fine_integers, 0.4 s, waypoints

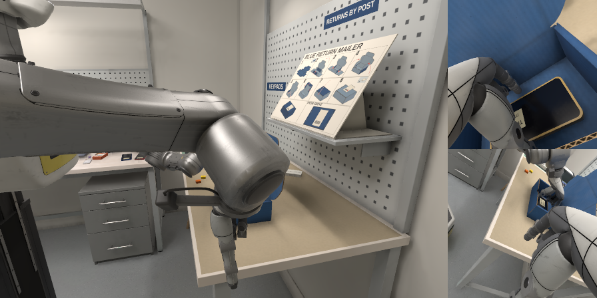R 523 -399 140, 0 0 -100, 17 99 0, 67, tips 9 -6 134, 16 107 135, 7 47 80, -11 43 72. L 659 -24 18, 1 0 -100, -100 -8 -1, 62, tips 10 4 134, 16 -102 136, 7 -46 76, -11 -44 67. Base. Camera 453 -728 425, 20 94 -28, 98 -21 -2
52336,-39920,13965,-2703,-31294,28,6694,936,-598,13360,1649,10749,13537,677,4683,8043,-1056,4324,7155,65904,-2443,1830,-23004,21268,-108,6192,969,382,13391,1627,-10210,13558,707,-4649,7594,-1074,-4373,6724,0,0,0

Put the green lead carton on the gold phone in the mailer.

52334,-39932,13961,-2703,-31292,41,6670,926,-556,13321,1654,10751,13536,678,4711,7980,-1058,4352,7103,65902,-2400,7924,-23002,21268,-110,5969,1068,82,13391,1610,-10271,13564,707,-4692,7942,-1074,-4373,7124,-22,8,1
